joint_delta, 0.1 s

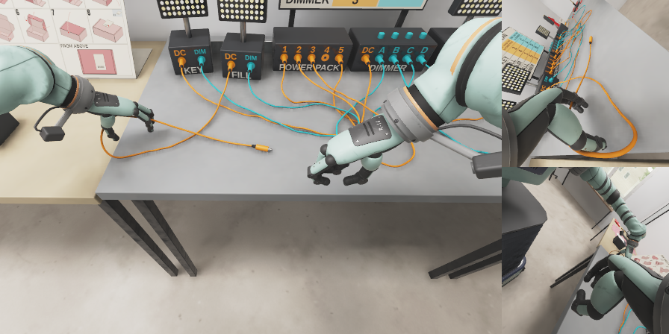R joints 72 66 -29 123 133 -94 9, 441 -124 910, 0 0 -100, 1 100 0, 9, tips 14 24 90, 15 55 92, 5 36 63. L joints 80 76 -58 92 116 -61 -19, 632 261 832, 17 10 -98, -46 89 1, 59, tips 13 -4 104, 18 -76 105, 4 -75 105. Torso joints 114. Base. Head 0 34. Camera 243 0 1204, 61 0 -79, 0 -100 0

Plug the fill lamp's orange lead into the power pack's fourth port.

Rt500500500m500500500 L496475524439598435384518t500509500i500492500m500491500 E499499
